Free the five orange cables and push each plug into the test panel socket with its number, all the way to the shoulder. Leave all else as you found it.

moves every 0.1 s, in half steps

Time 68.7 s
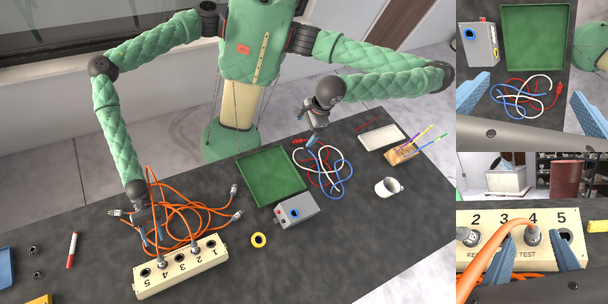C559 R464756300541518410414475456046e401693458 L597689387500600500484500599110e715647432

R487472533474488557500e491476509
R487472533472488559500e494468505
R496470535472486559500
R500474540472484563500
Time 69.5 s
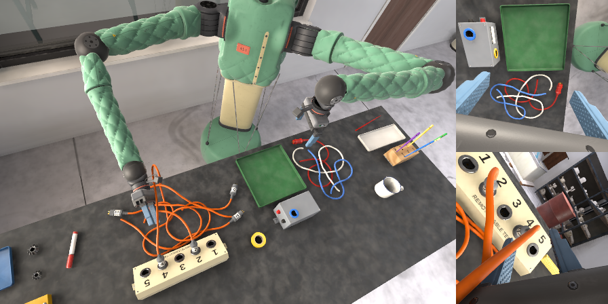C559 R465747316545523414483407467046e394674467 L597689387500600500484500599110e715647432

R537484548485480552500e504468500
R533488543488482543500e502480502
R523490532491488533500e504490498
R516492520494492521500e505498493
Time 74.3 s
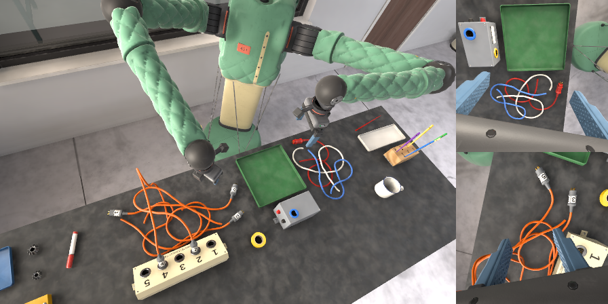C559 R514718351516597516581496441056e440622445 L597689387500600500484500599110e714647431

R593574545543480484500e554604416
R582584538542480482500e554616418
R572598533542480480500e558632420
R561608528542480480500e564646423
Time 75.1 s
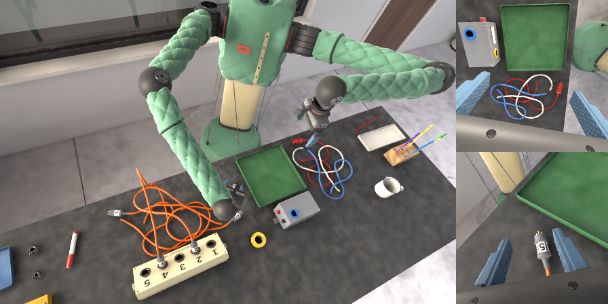C559 R541762363525565572594501467056e461671418 L597689387500600500485500599110e714647432

R507560507510496495500e544580479
R501542506
R496518504500500500500
R496504502
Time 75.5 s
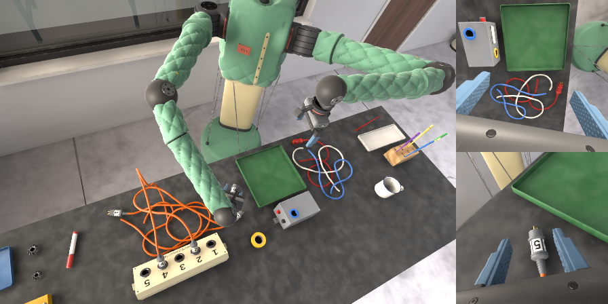C559 R543772363525561576595500469056e465680417 L597689387500600500484500599110e714647432

hold
hold
hold
hold
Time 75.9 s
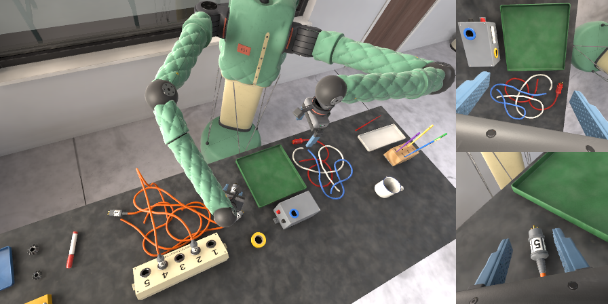C559 R542772363525561576595500469056e465680417 L597689387500600500484500599110e714647432

hold
R496498504
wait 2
R498496502
hold
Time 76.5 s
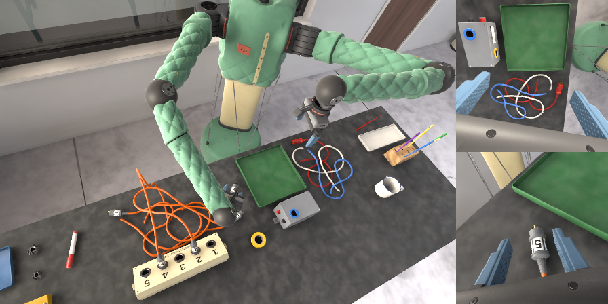C559 R542772363525561576595500469056e464680417 L597689387500600500485500599110e714647432

R500506502500500500488
R500522500498498500500
R502534500
R502538500498500500500
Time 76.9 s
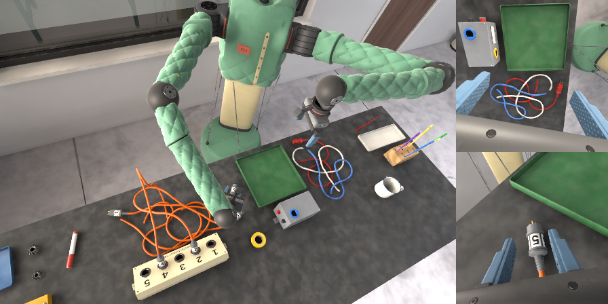C559 R543777363524561575595500470044e466684416 L597689387500600500484500599110e714647432

R500536500
R500526502e531536491
R500518504e529526493
R498510502
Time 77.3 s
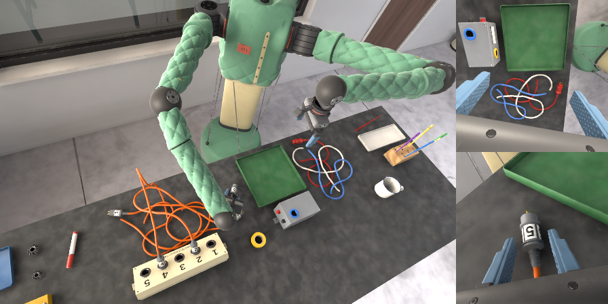C559 R543783363524561575595500469044e468687416 L597689387500600500485500599110e714647431

R498506502
hold
hold
R498496504500500500460
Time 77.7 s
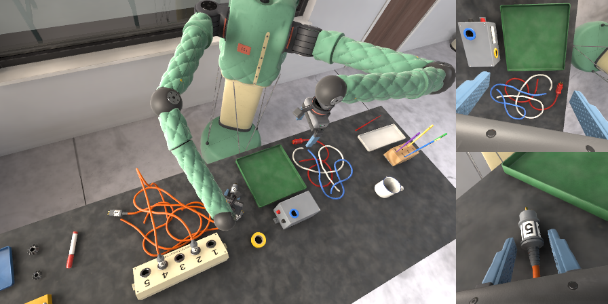C559 R543784362524562575595500469044e468688415 L597689387500600500484500599110e714647431

R498496504500500500460
R498496502498500500461
hold
hold
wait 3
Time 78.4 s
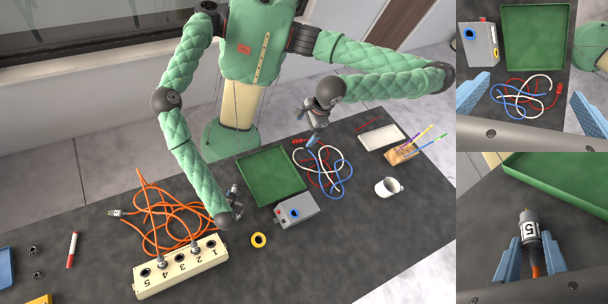C559 R543784363524562575595500469027e468688416 L597689387500600500484500599110e714647431

R500462504506504495500
R502424504511508489500
R500394502518514480500e479496506
R498378504525520471500e467504509
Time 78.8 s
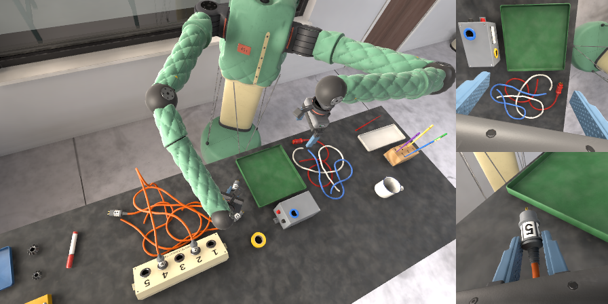C559 R544771363533554577593495464027e463684417 L597689387500600500485500599110e714647431

R496366502532524464500e457516515
R490362499536528462500e452524517
R485360495540530460500e448530522 Le495506492
R483362494538530458500e448530522 Le493506491
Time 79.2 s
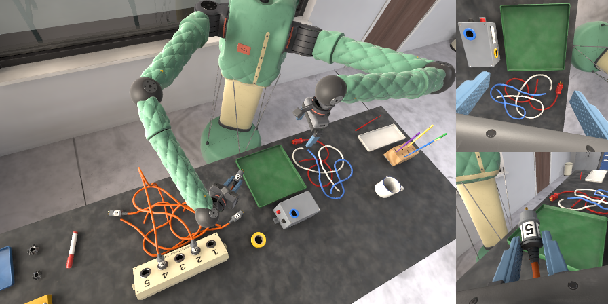C559 R542742362559522578581483443027e448684423 L597689387500600500484500599110e714647432

R479362492538530458500e448530524
R477356490540530458500e445530528 L496496504e493502491
R477360490540530458500e449532529 L483500508499496506500e495506492
R475358489540530458500e447530532 L465504512495490515500e493510491
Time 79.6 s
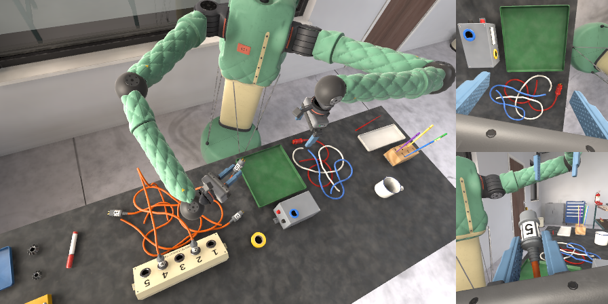C559 R538712360575482563560480423027e433687430 L596689387498600500483500599110e714647432

R472358487540530458500e449526533 L451504515494486521500e493512489
R472362487538530458500e451526533 L443506516493484525500e493516487
R470362485538530460500e455524533 L437508517491480527500e493516487
R468360483536528462500e461516530 L435508517491480529500e493516487
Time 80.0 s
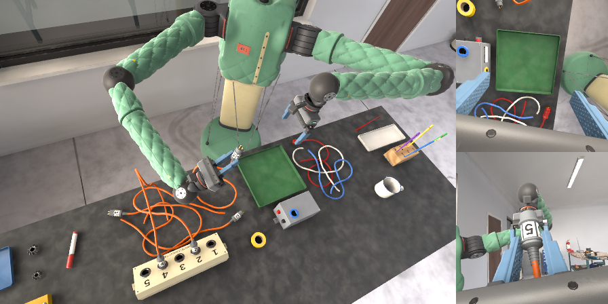C559 R532682356575444536536489407027e420689440 L584691390481598493471501596110e714649431

R466360485529522469500e470502525 L441506516493484525500e490514485
R469362489520516478500e480486516 L453504513494486521500e491510487
R469360491513510487500e489470509 L467502509495490515500
R469354495507504493500e495450507 L479500506497494510500
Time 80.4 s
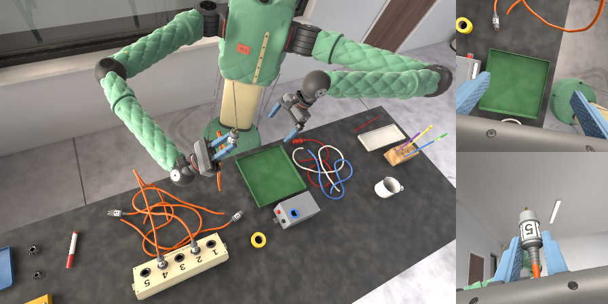C559 R526652353567428517523499403027e412685446 L574693392468594486461501592110e714650430

R469360495e500446502 L488498505e493510489
R469354495e504444500 Le493506489
R469354495e508440499
R470360497e514444497
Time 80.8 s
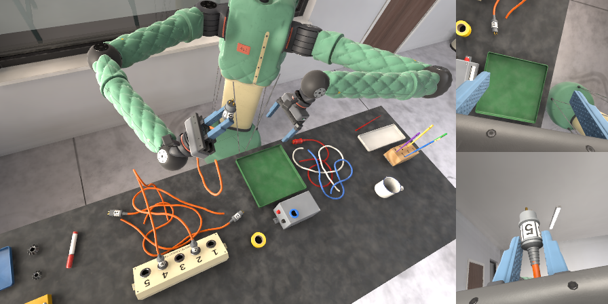C559 R520625352567427516523500403027e411671448 L572693393466593485460500592110e714651429

R470358497e518440496
R470358497e520438498
R470354497e524440496
R470360497e529444491
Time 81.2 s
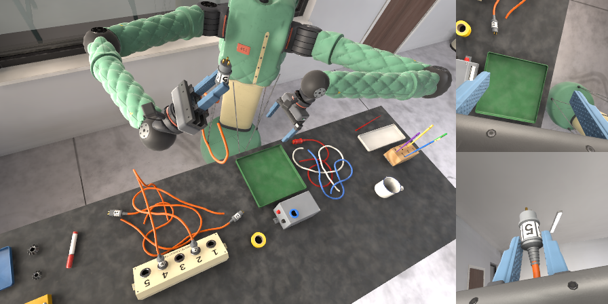C559 R513591350567427516523500403027e414656449 L572693393466593485460500592110e714651430

R472374499e529450491
R476394500e529458491
R484426500e527472489
R488452501e523486488
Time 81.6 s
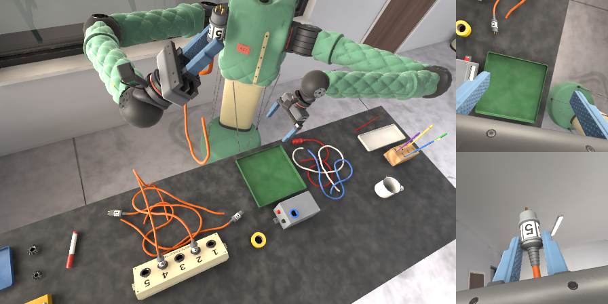C559 R508570349567427516523500403027e418645450 L572693393466593485460500592110e714651429

R492474503
hold
hold
hold
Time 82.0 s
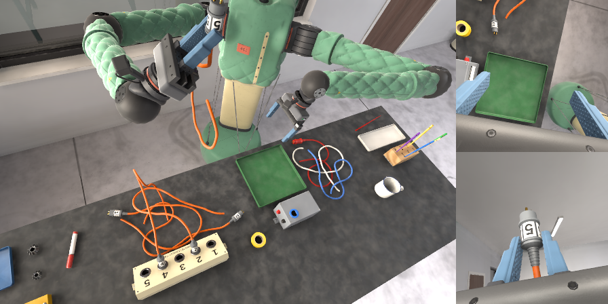C559 R507566349566427516523500403027e418644450 L572693393466593485460500592110e714651429

hold
hold
L496498504
R501498506 L494498505
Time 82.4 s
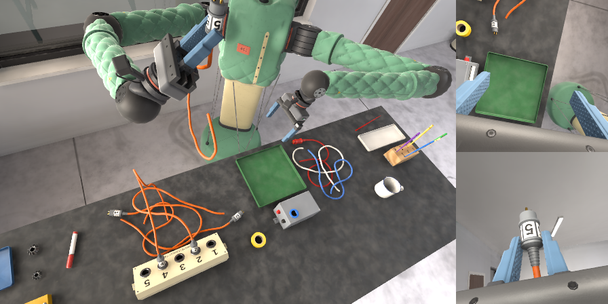C559 R508566349566427516523500403027e418644450 L572693393466593485460500592110e714651429

hold
hold
R496496504
hold
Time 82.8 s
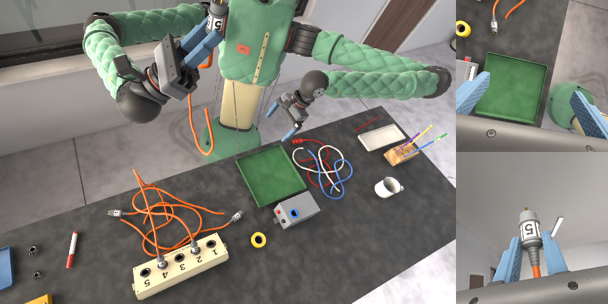C559 R508566349566427516523500403027e418644450 L572693393466593485460500592110e713651429

hold
hold
hold
hold
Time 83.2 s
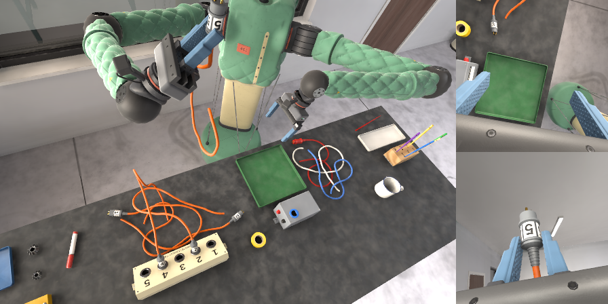C559 R508566349566427516523500403027e418644450 L572693393466593485460500592110e713651429

hold
hold
hold
hold
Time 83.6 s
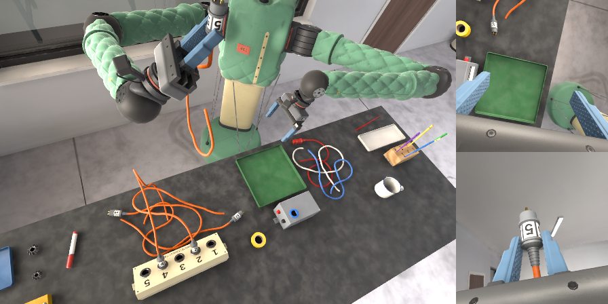C559 R508566349566427516523500403027e418644450 L572693393466593485460500592110e713651429

hold
hold
hold
hold
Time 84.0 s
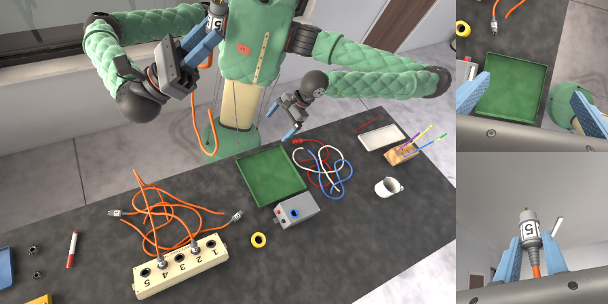C559 R508566349566427516523500403027e418644450 L572693393466593485460500592110e713651429

hold
hold
hold
hold
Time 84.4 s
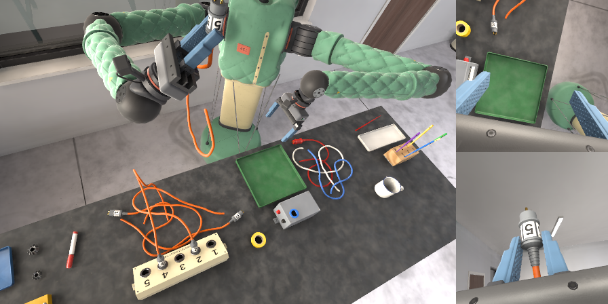C559 R508566349566427516523500403027e418644450 L572693393466593485460500592110e713651429

hold
hold
hold
hold
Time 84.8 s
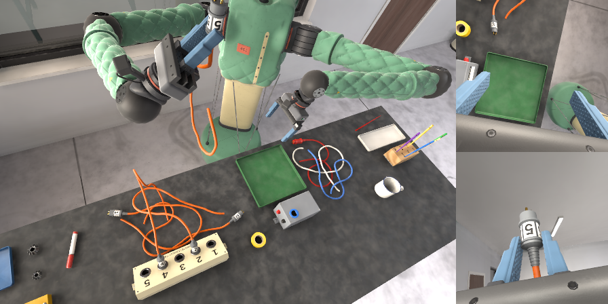C559 R508566349566427516523500403027e418644450 L572693393466593485460500592110e713651429

hold
hold
hold
R490514499499508510500
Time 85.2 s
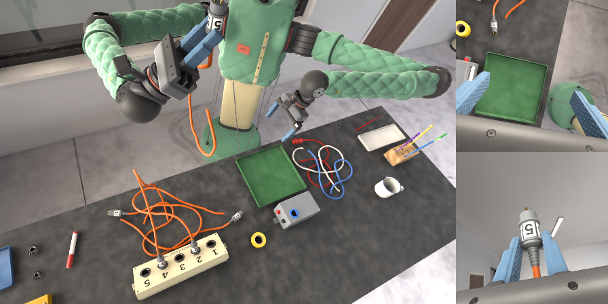C559 R508566349566427516523500403027e418644450 L572693393466593485460500592110e713651429

R481532494498516522500
R473540493497520530500e484480524
R471546493496524535500e483472528 L496496504
R469556489494526541500e483472532
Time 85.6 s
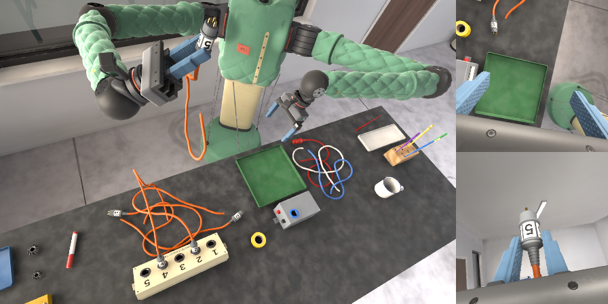C559 R504573347579440508511501401027e412640457 L572693393466593485460500592110e713651429

R464566484495530547500e484468536
R460570482493532549500e486466538
R458572480491534549500e490462535
R456572480491534549500
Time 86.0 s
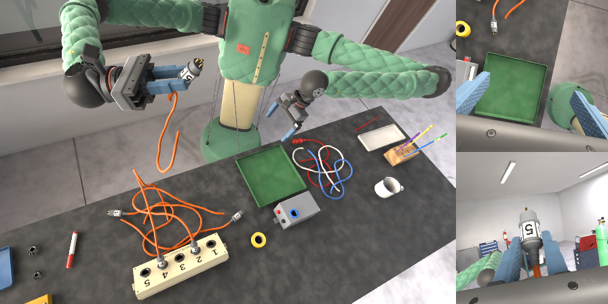C559 R495591342596474487485494401027e406632469 L572693393466593485460500592110e713651429

R458568482489532547500
R456570480485534548500
R454570481483534548500e499466528
R452568481483532546500e503466528
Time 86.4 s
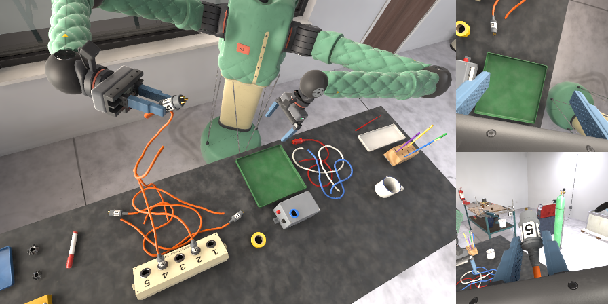C559 R485607337593505464466475409027e403624479 L571693393466593485460500592110e713651429

R454568481481530546500e504470524
R454568483479526546500e506476515
R452566481477522547500e507480509
R456566480475516547500e508488499
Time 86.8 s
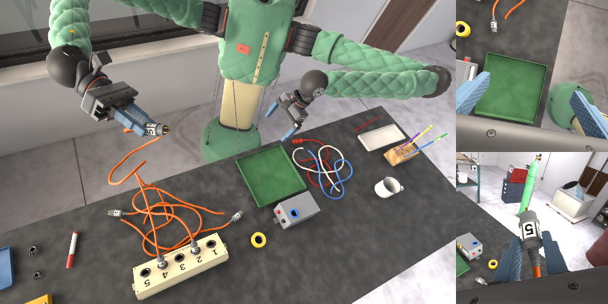C559 R474622332579527444463448423027e402618487 L572693393466593485460500592110e713651429

R460566478473512547500e509494491
R465564475473504547500e506510479
R469566473473498551500e503526468
R473568471475494551500e508526459
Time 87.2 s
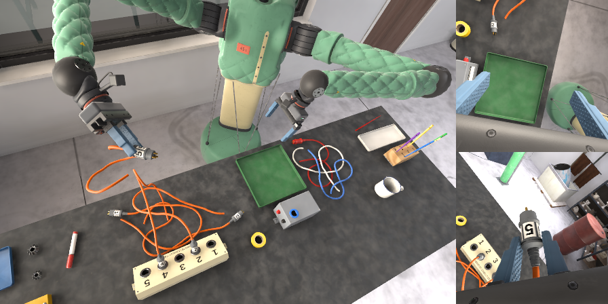C559 R466638326564540434484423438027e401619487 L572693393466593485460500592110e713651429

R479566468475490551500e514522456
R484564465475488551500e519518452
R486564463475486551500e523516449
R486566463475484553500e524520445
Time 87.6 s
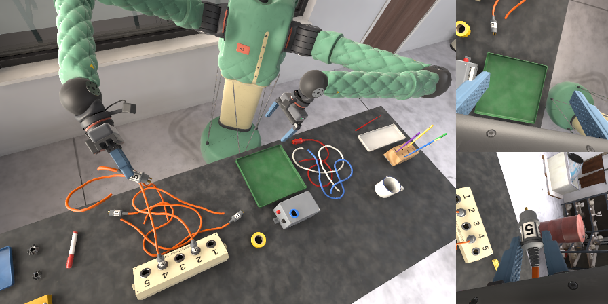C559 R462651319554548431516414452027e403622481 L571693393466593485460500592110e713651429

R486566463477484553500
R486568461479484552500e518540442
R486562463481482550500e516544442 L498496498
R484566463481480552500e516550442 L488494481
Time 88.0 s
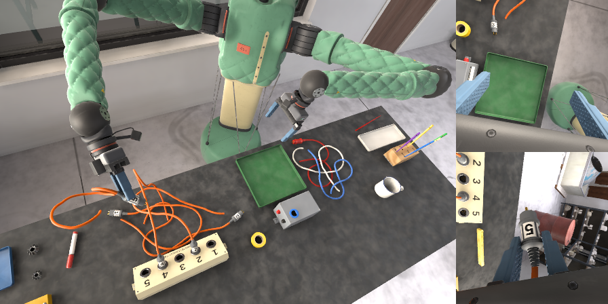C559 R458668309542557429558423473027e406627473 L571693393466593485460500592110e713651429

R484564463481482552500e514556444 L476492460502502496500
R482564462479484548500e512560444 L464490443503504494500
R484564459477484545500e509564451 L455488430503506494500
R486560459470488535500e504566459 L452486425501506492500
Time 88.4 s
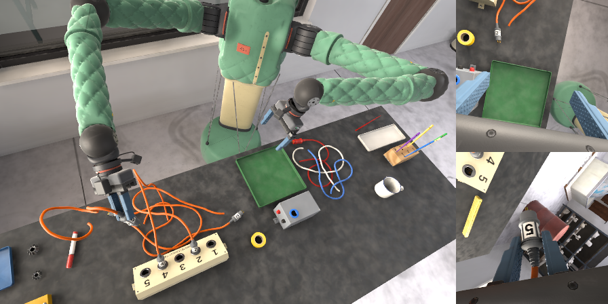C559 R455683300530559425585448493027e406638465 L564692380469594488463499593110e703648421

R486558461465492528500 L450484421501506492500
R486554463460494520500 L449484419501506492500e412486447
R492550467457494515500e508562463 L452484421501506492500e410488449
R500542482469496507500e505560467 L463488437499504494500e428496461
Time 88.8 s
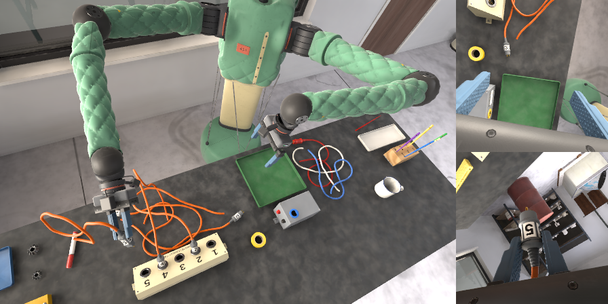C559 R452697290527540412592463511027e406646460 L553689362475596491467500594110e686644411

R507534493478496504500e495576474 L473492455500502496500
R508526495482496504500e484612478 L480490464500502496500
R500528496482498502500e484622482 L480490464500502496500
R497542492481496506500e500602478 L468490447502504496500
